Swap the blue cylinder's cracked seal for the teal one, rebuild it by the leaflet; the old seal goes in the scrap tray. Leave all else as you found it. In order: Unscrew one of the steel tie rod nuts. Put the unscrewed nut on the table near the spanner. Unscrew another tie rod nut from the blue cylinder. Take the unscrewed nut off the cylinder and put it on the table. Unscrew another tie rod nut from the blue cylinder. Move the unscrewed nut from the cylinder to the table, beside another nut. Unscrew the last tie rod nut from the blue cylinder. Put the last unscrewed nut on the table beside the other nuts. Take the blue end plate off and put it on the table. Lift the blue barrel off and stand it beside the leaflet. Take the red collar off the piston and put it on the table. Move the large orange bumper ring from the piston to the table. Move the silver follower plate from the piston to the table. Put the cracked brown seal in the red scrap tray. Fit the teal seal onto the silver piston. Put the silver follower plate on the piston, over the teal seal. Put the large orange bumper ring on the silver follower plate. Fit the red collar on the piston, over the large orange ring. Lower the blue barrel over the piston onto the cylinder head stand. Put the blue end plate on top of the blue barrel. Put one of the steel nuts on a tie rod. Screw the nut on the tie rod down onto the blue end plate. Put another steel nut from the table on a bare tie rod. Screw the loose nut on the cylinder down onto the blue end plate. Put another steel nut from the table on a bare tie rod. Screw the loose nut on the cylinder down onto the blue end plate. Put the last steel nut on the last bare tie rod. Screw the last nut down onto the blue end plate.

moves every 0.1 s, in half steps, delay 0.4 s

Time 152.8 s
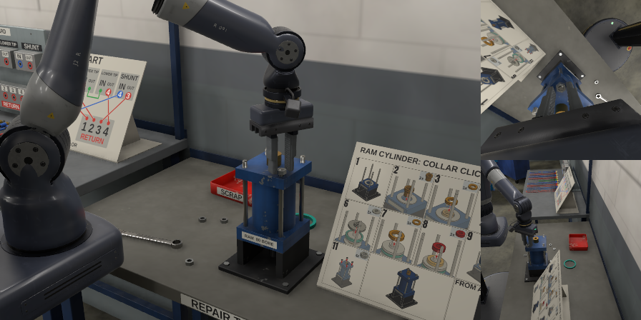C521 R520608512500600500406500465025e447506501

R500500500500608500500
R500500500500608500500
R498498500500606500500
R498498500500604500500
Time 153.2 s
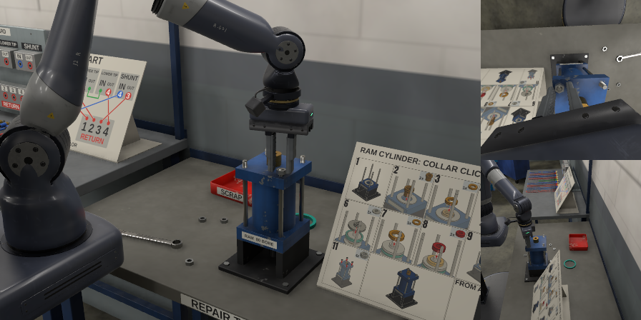C521 R519608512500600500410500543025e447506501

R498500500500608500500
R498500500500606500500
R498500500500606500500
R498498500502606500500
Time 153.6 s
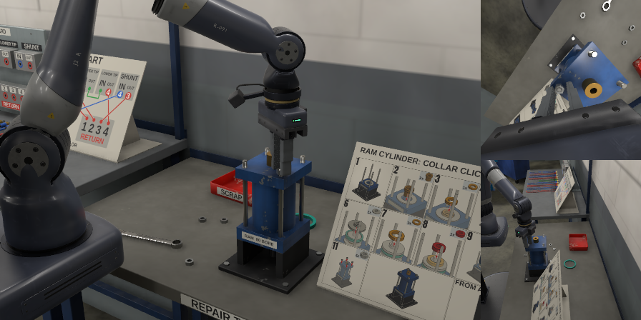C521 R520608512500600500469500595025e447506501

R500498500502606500500
R500500500500608500500
R500500500500608500500
R498498500500608500500
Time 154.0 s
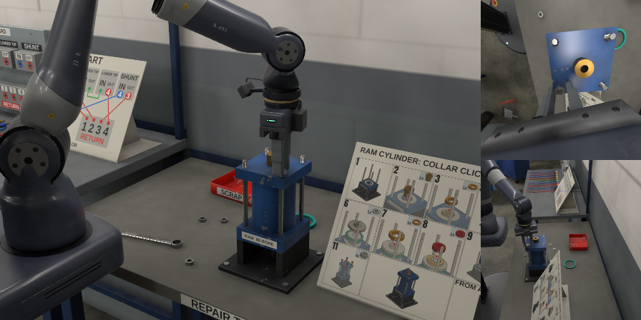C521 R520608512500600499547500588025e447506502

R498498498500608500500
R498500500500608500500
R500500500500584500500
R500500500500540500500
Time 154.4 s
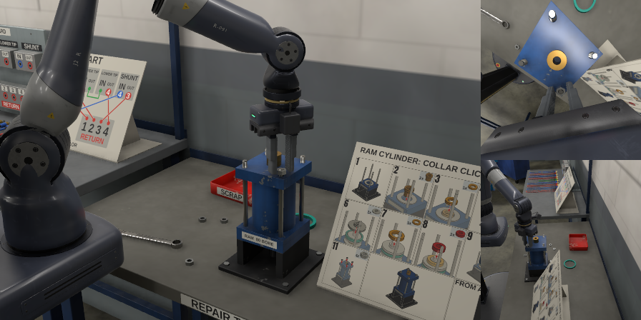C521 R520608512500600500596500528025e447506502

hold
hold
hold
hold
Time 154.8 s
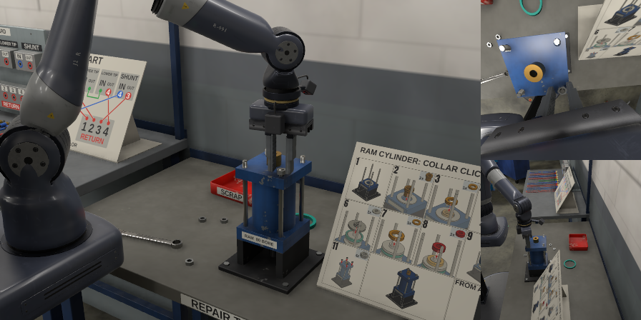C521 R519608512500600500590500455025e447506501

R498498500500500500488
hold
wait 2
R496500500500476500500
R496500500500434500493
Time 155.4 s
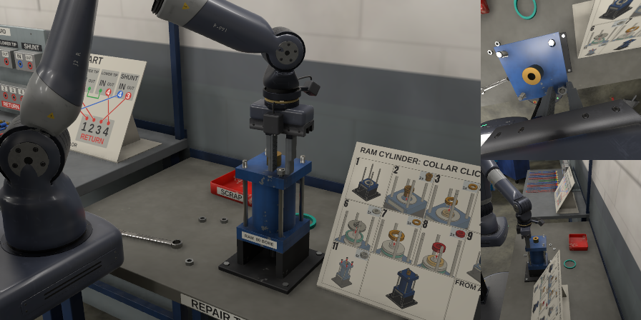C521 R519608512500600500587500451024e447506501

R496498500500406500504
R496498500500396500500
R498498500500396500500
R498498500500398500500
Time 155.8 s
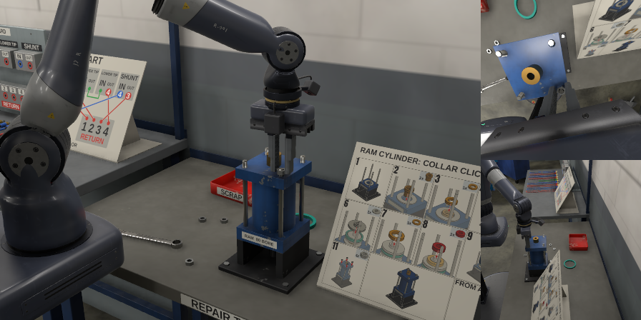C521 R520608511500600500590500457019e447506501

R500498500500398500500
R500498502500396500500
R500498502500396500500
R502498502500396500500
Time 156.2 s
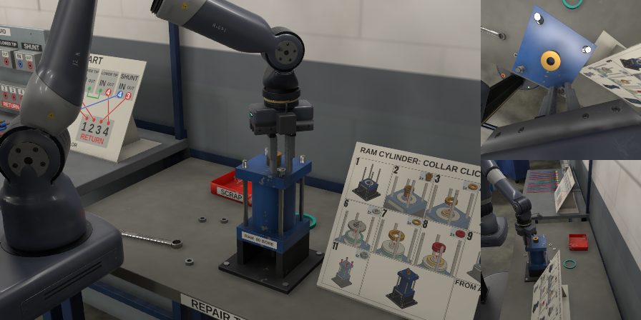C521 R519608511500600500595500530019e447506501

R502498504500396500500
R502496504500396498500
R502496504500394498500
R502496506502396498500
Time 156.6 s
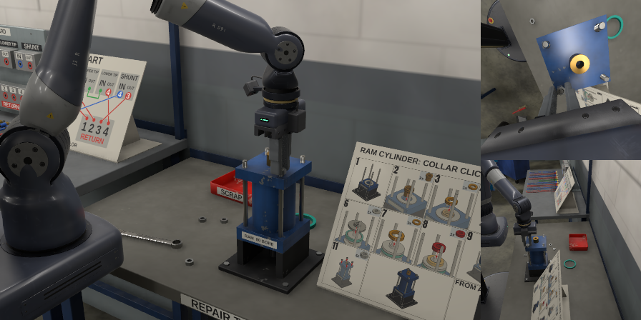C521 R519608511500600500547500588019e447506501

R502496506502396500500
R503496508502398500500
R503496508502396500500
R498496506500396498500
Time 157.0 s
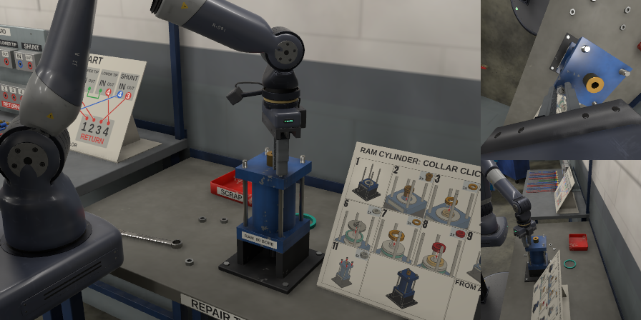C521 R519608511500600499471501596019e447506501

R498496504500396498505
R498496504500396500500
R498496504500396500500
R498496504502396500500
